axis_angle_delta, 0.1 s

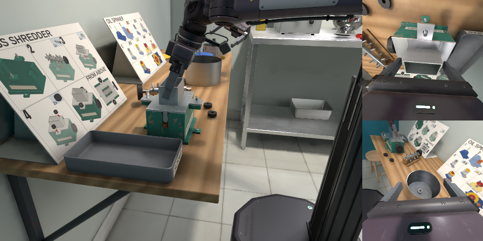R 399 -308 185, 54 74 -41, 84 -42 35, 110. L 453 232 130, 34 3 -94, -9 100 0, 110. Base. Camera 247 871 351, 25 -87 -43, -96 -28 1

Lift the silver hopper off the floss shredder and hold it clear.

right position: 0.0 0.0 0.0
left position: 0.4 0.0 -1.2; rotation: -0.74 -0.55 -0.38 0.2
base: 0.0 0.0 0.0
